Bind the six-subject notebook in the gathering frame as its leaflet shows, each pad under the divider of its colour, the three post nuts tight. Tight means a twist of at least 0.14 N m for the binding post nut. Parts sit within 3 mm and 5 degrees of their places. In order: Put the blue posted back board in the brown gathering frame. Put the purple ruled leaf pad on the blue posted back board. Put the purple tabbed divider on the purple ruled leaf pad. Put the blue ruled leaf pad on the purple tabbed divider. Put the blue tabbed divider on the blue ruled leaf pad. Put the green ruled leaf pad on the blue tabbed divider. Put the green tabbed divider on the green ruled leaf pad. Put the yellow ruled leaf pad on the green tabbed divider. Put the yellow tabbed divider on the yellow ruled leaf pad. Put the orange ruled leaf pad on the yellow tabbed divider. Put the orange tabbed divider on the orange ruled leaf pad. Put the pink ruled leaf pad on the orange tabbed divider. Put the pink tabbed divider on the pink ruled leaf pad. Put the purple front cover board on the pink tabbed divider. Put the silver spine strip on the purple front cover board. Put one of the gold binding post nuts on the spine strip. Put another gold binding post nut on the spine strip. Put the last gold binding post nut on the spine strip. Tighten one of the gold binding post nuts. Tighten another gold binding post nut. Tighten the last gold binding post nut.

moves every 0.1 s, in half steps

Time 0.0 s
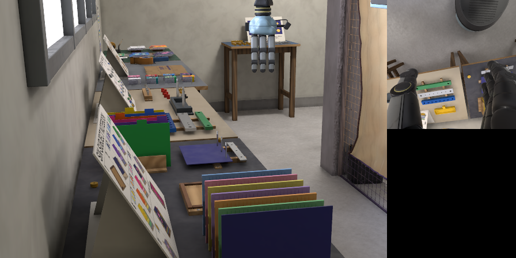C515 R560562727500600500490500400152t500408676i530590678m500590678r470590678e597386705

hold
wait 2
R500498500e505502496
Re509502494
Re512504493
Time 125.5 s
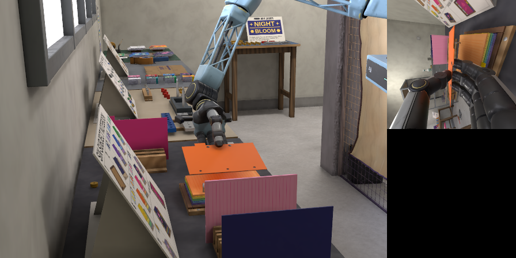C515 R512601585516529406495596529000t500490675i530508678m500509678r470509677e556486688

R510536485485500497500
R504520493
hold
hold
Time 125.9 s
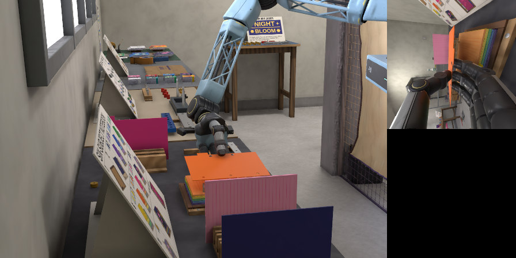C515 R514605583516522404496597522000t500490675i530508678m500509678r470509677e554495690

R502508501506502499500
R501514503508502498500
R500514500
R498512499
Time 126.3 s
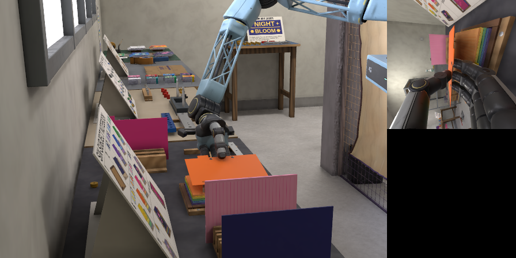C515 R514607584515526405497597526000t500490675i530508678m500509678r470509677e554494689

R501510498502500501500
R501506498
R502506497
R501508498
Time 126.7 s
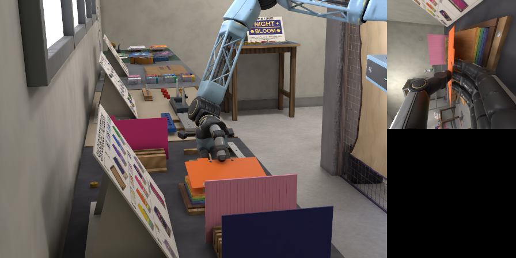C515 R514609583515527405497596526000t500490675i530508678m500509678r470509677e554495689

R503508499
R500508500
hold
hold
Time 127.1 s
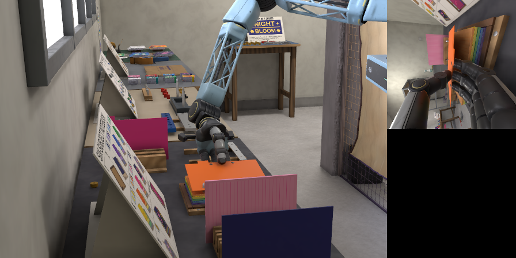C515 R514611583515527405497596526000t500490675i530508678m500509678r470509677e553496689

hold
Rt500514494i500491497m500491497r500492497
Rt500505498i500497499m500497499r500497499
Rt500499500i500501500m500501500r500501500
hold
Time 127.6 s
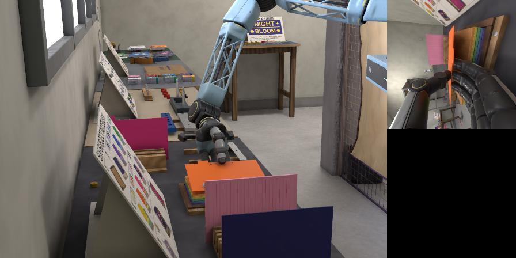C515 R514611583515527405497596526000t500489676i530509678m500510678r470510678e553496689

Ri500501500r500501500
Rt500500499i500501500m500501500
Rt500498500i500504500m500503500r500503500
Rt500497499
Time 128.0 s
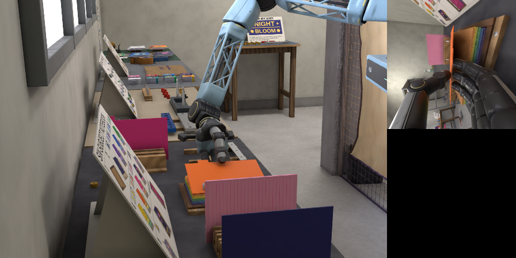C515 R514611583515527405497596526000t500487675i530510678m500511678r470512678e553496689

Ri500504500m500503500
Rt500499500i500505501m500503500r500500499
Ri500505501m500503500r500499500
hold
Ri500505501m500503500
Rm500504501
R501504503i500505501
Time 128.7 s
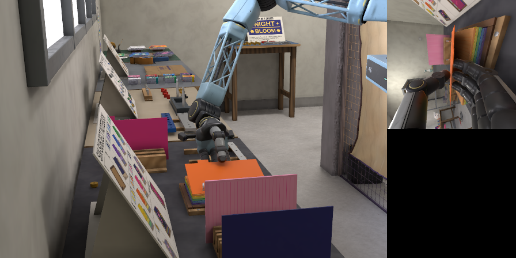C515 R514610583515527405496596526003t500485675i530511677m500512677r470513678e553496689

R500506507i500506501
R498508513
R497510519i500506502
R495510528i500507503
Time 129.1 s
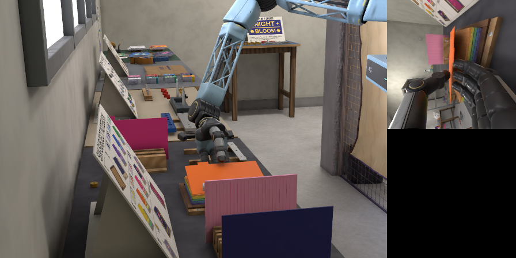C515 R513612586515527405497596527006t500485675i530514677m500515678r470513678e554496690

R494502544m500502501
R491492557501500503500m500499500
R491474545504496515500i500497499m500498500
R496460517509490533500r500501500
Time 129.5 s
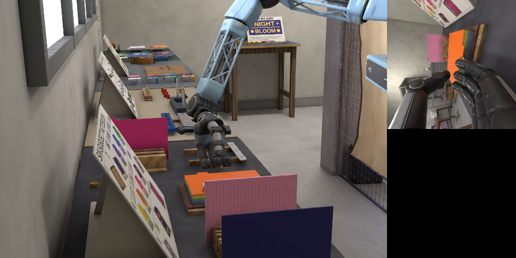C515 R512609595515530406490595528006t500485675i530516679m500514678r470513678e556494693

R502450487514484548500t500499500m500499500
R506450473516480559500
R508456460518476563500r500501500
R509460448519474564500t500499500
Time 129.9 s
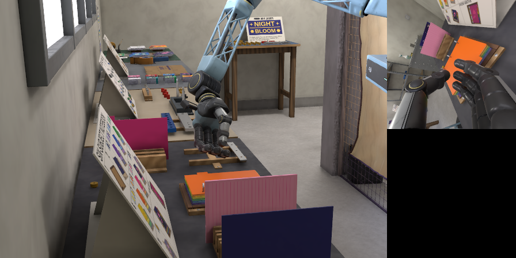C515 R513600589512546412448579533006t500485675i530514678m500514678r470514678e561478691

R510466435519470564500
R511470430521466562500
R512474426520464560500
R513474420520462560500
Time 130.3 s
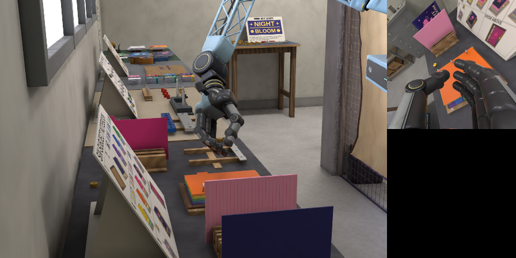C515 R515595577509560421416548527006t500484675i530514678m500514678r470514678e563465683

R516476416520460557500
R514476415521456555500
R513480412523454552500
R515480411522452549500
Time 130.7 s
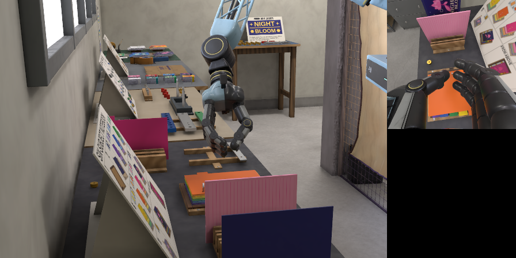C515 R518590557505575434400504497006t500484675i530514678m500514678r470514678e563454666

R515480411522450546500
R513480412521450543500
R515482411521448541500e515464389
R516482409522444539500e514474398
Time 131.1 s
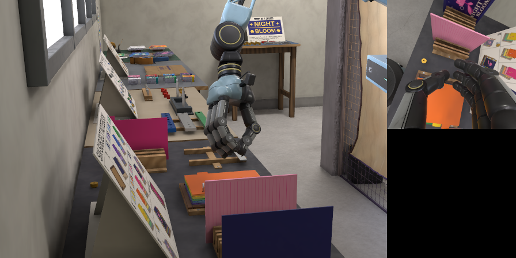C515 R521587539503585447411478460006t500484675i530514678m500514678r470514678e566445643

R512484414522444535500e516478395
R513484417524444533500e521476386
R513484417523442530500e524482386
R513486420525440527500
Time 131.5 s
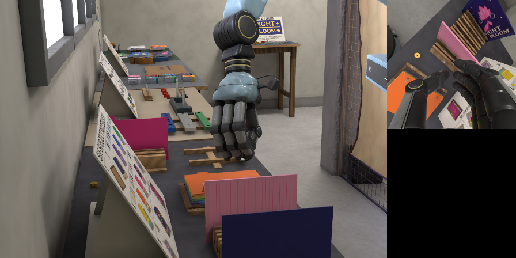C515 R523584524501592460437470428006t500484675i530514678m500514678r470514678e569441622

R512486421525438524500
R512488421524436521500
R509492433525440517500
R508496445523444513500
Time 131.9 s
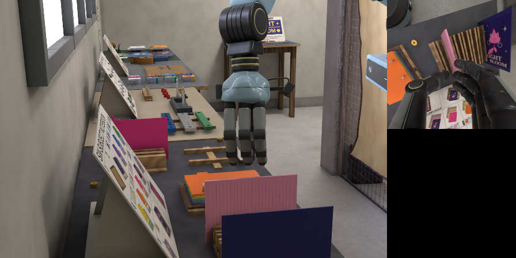C515 R525582508501598480484480403006t500484675i530514678m500514678r470514678e572443603

R506502458518454510500
R505504472514460507500
R504506483514470505500
R502506489511478502500
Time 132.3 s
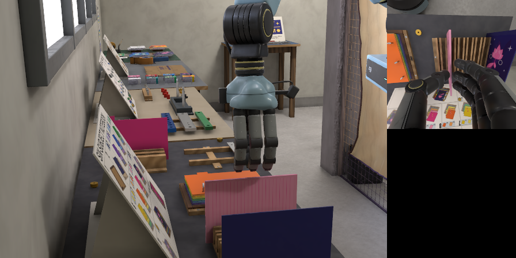C515 R526583503501600491511490401006t500484675i530514678m500514678r470514678e571448594

R501506496506486502500
hold
hold
hold
R502514501
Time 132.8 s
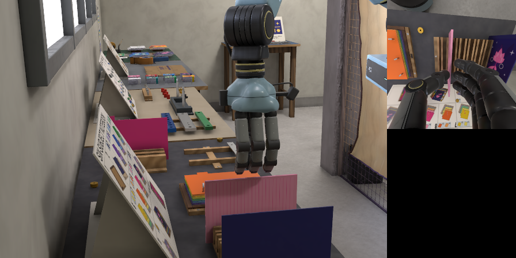C515 R526583502501600492515492401006t500484675i530514678m500514678r470514678e571450592

R502528501502500501500
R502534501
R500526500502500501500
R501522503
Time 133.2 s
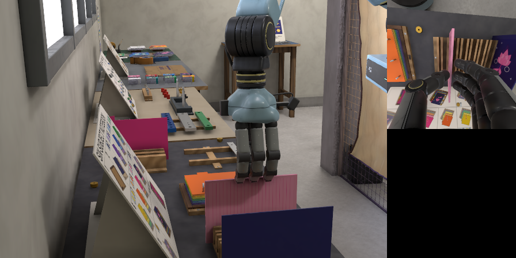C515 R526589502501600493515493401006t500484675i530514678m500514678r470514678e570452590

R500518500
R500514500
R500508500
hold
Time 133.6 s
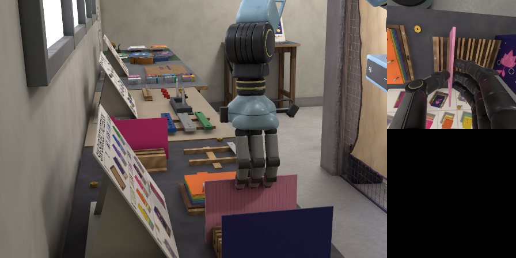C515 R526592502501600493515493401006t500484675i530514678m500514678r470514678e569454589

hold
hold
Rt500502500i500497500m500497500r500497500
Rt500504500i500495500m500496500r500495500
Ri500495500m500495500
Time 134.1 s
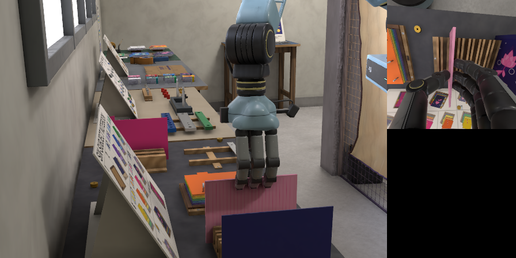C515 R526592502500600493515493401003t500485676i530511678m500512678r470511678e569454589

Rt500499500i500495500m500495500r500495500
Rt500503499i500498499m500498499r500498499
Rt500512494i500495497m500495497r500495497
Rt500521490i500492496m500492496r500492496
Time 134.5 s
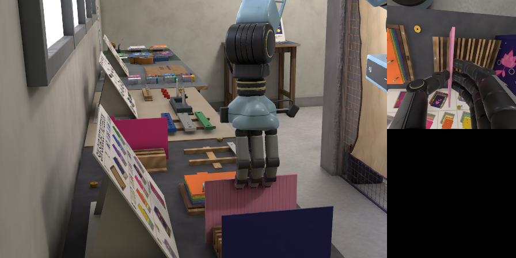C515 R526592502500600493515493401001t500485676i530510678m500510678r470510678e569454589

Rt500521490i500490496m500491496r500491496
R500486500i500490496r500490496
R500464500m500490496
R501440503498506499500
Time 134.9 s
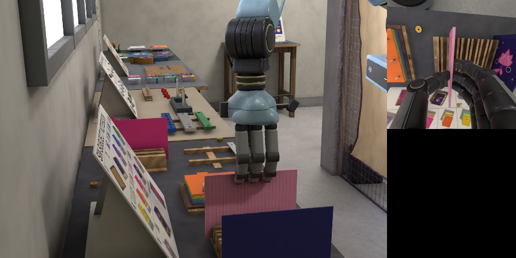C515 R526588502500600493515493401000t500487675i530510678m500510678r470510678e570452589

R501424506494516498500
R497424515488532497500
R494434530481550492500
R493448546475564488500
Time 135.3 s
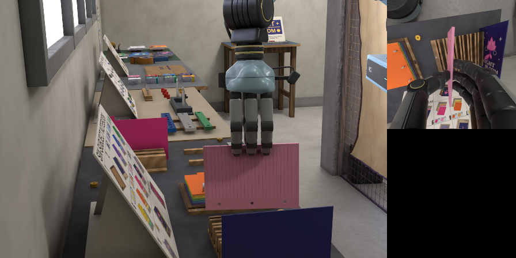C515 R526574506501599483488483402000t500487675i530509678m500510678r470510678e575442597

R491456559472568484500
R490462568473568479500
R489468573474566478500
R487474576475564473500
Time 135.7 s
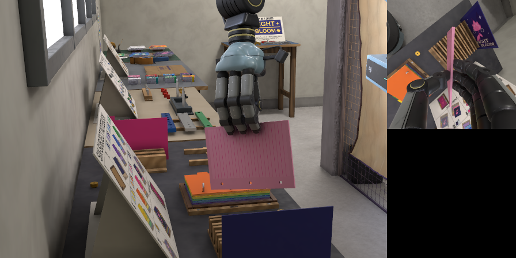C515 R524566519501594465442472424000t500487675i530509678m500510678r470510678e578433615

R488480579474562470500
R487486580476560467500
R487490580478558465500
R487494580477556463500
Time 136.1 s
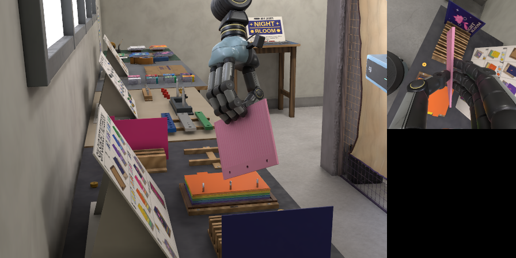C515 R522564533502587451414477455000t500487675i530509678m500510678r470510678e579430635

R487500583476556460500
R486506585475554454500
R486510585476552453500
R486516585476550450500
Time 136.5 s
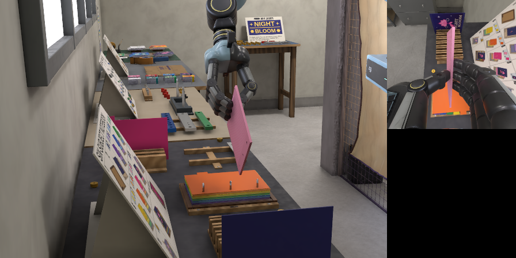C515 R519564552505575435400506499000t500487675i530509678m500510678r470510678e577435656

R487522583477548448500
R488530581478546444500
R486536578479542442500
R487542576479540442500
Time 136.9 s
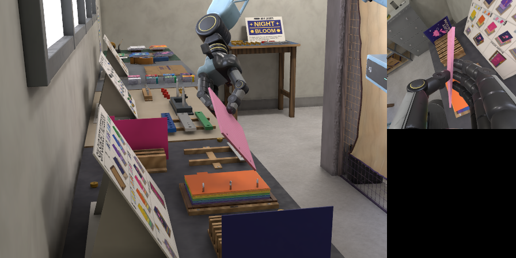C515 R516570568509562422415545526000t500487675i530509678m500510678r470510678e573446675

R488550571478536439500
R490558565479534438500
R491568557481530436500
R492576548482528437500
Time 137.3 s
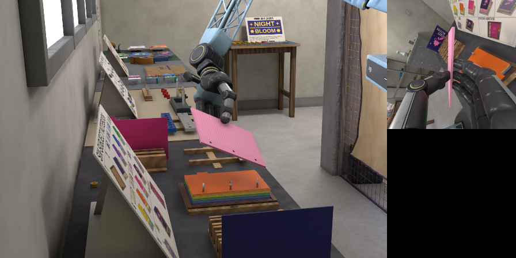C515 R514583580513545412451580534000t500487675i530509678m500510678r470510678e567462686

R495582535482524442500
R495582521484518448500
R499576509488512458500
R501566498491510467500
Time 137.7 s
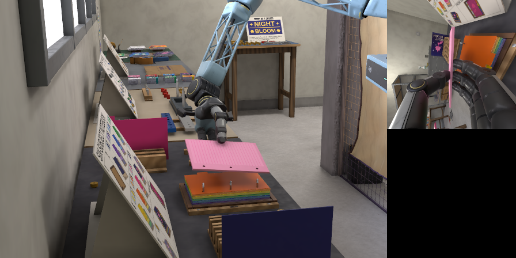C515 R513598584515531406486595529000t500487675i530509678m500510678r470510678e559482691

R502552494492508476500r500488495
R502534494496504485500
R501516496
R502504497501500498500
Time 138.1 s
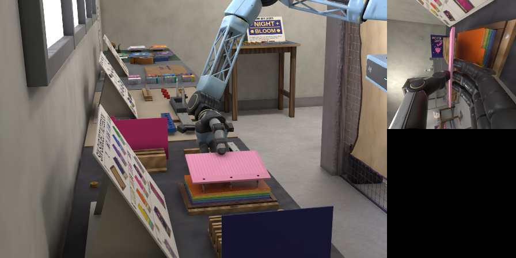C515 R514605583515527405495596526000t500487675i530509678m500510678r470510678e555492691

hold
hold
R499506502498502499500
R498512503497502498500
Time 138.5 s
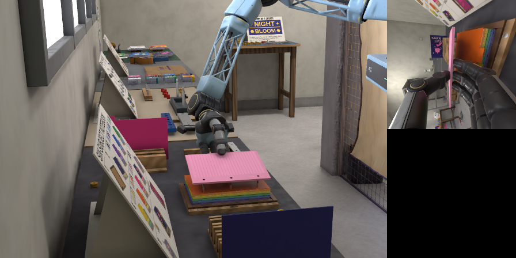C515 R514605583515527405496596526000t500487675i530509678m500510678r470510678e555492690

R498516503
R497512501497500501500
R501510498
R501508498
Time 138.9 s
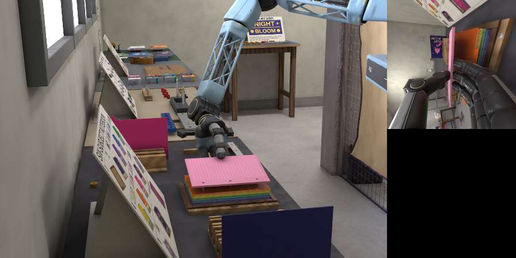C515 R513608583515525404496597525000t500487675i530509678m500510678r470510678e555496691

R503506499
R501504498
R501504498
R500504500
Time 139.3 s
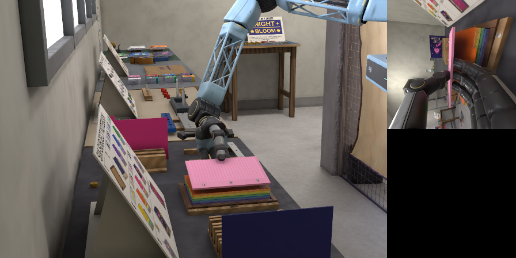C515 R513609583515525404497597525000t500487675i530509678m500510678r470510678e554497691

R500502500
hold
hold
Rt500510496i500495498m500495498r500494498
Rt500499500i500499500m500499500r500499500
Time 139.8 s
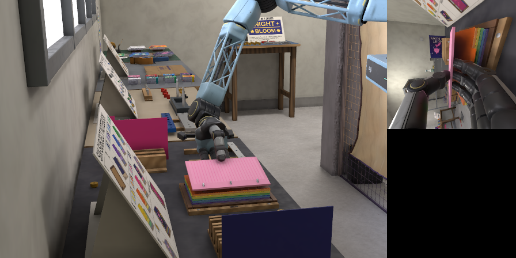C515 R513609583515525404496597525000t500487675i530510678m500510678r470510678e554497691

Ri500501500m500501500r500501500
hold
Rt500500499i500501500m500501500r500501500
Ri500502500m500501500r500501500
hold
R500500500
Ri500502500
R499500502
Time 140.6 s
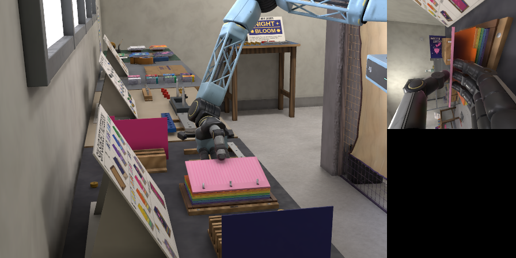C515 R513609583515525404496597525004t500484675i530511678m500512678r470512678e554497691

R499502504
R498504511i500502500
R498506518
R497506522
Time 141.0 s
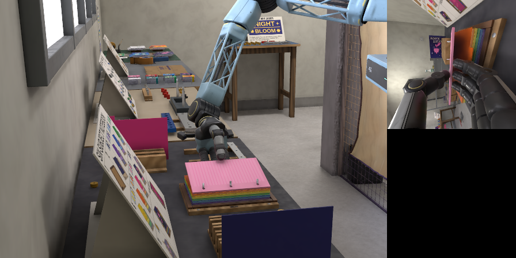C515 R513610585515525404496597525004t500484675i530511677m500512678r470512678e555497692

R495504528i500503501
R494496534t500501500i500500501
R486480539507500500500i500499500
R476460535518500502500i500501500m500501500r500501500
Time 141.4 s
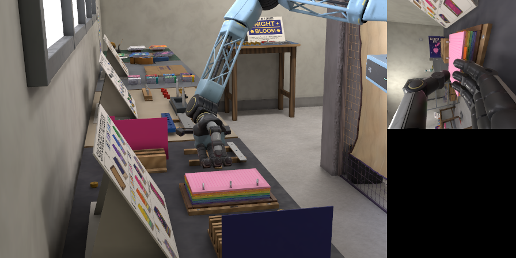C515 R511608593514528405497596528004t500485675i530513678m500512678r470512678e556495694

R458444534533498505500t500499501m500502500e516392465
R439438541546498507500r500502500e524382461
R419438552555498508500e525382445
R409444556557500509500e516390416
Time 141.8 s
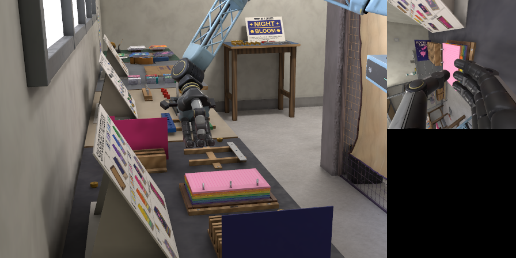C515 R498596603513557419492582557006t500484676i530514678m500514678r470514678e560473686

R406450557557500509500e508400392
R406454557557500509500e503420386
R407458563557500509500e499442388
R407460565557500509500e492462393
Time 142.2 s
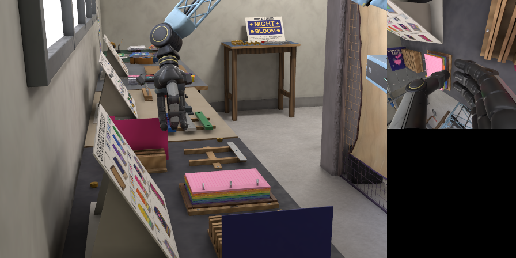C515 R478588616508584446488554583007t500484676i530514678m500514678r470514678e561457665

R407466565555498508500e490478397
R411472568555498508500
R416478566552500509500
R425484560549500509500
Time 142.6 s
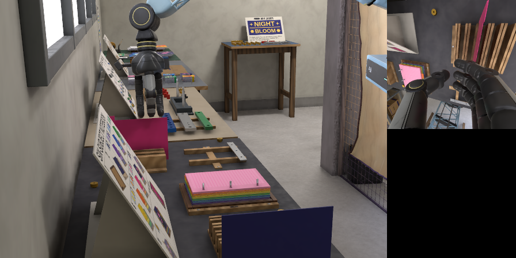C515 R461582630503598479486521597007t500484676i530514678m500514678r470514678e558456647

R437490554545500509500
R448498545540500505500
R462508535531500504500
R474514524521498505500
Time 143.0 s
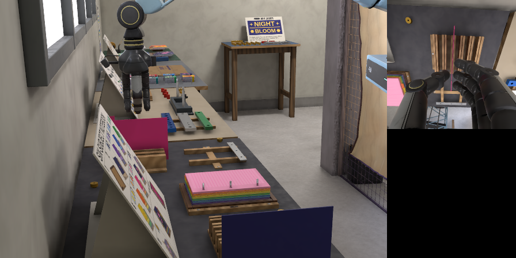C515 R451581639500600501485499599007t500484676i530514678m500514678r470514678e555461635

R485516514512498503500
hold
hold
hold
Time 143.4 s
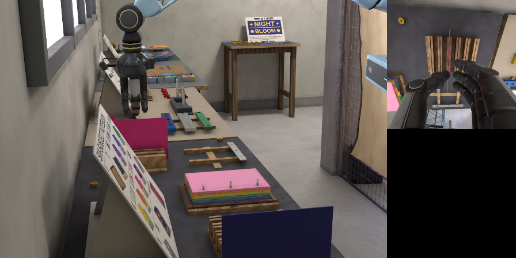C515 R449583640499600506485494599007t500484676i530514678m500514678r470514678e553463632

hold
hold
R501514498
R502526497
R502534497
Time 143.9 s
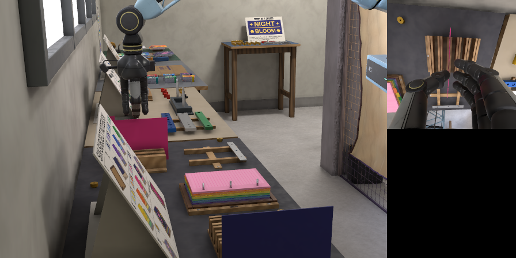C515 R449584640499600506485494599007t500484676i530514678m500514678r470514678e553464632

R500530500498500499500
R502524501
R501518503
R501512498
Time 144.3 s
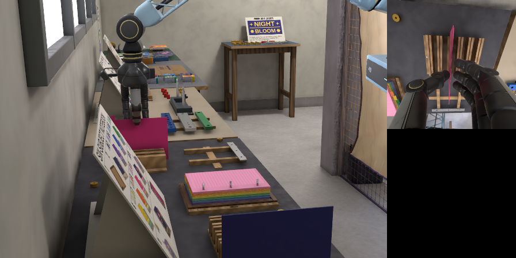C515 R449591640499600506485494599007t500484676i530514678m500514678r470514678e551466632

R501508498
hold
hold
hold
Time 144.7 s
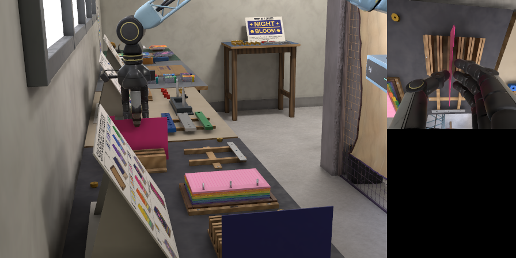C515 R450592640499600506485494599007t500484676i530514678m500514678r470514678e551467632

Rt500501500i500498500m500498500r500498500
Rt500505500i500495500m500495500r500495500
Ri500495500m500495500r500495500
Rt500505500i500495500m500495500r500495500
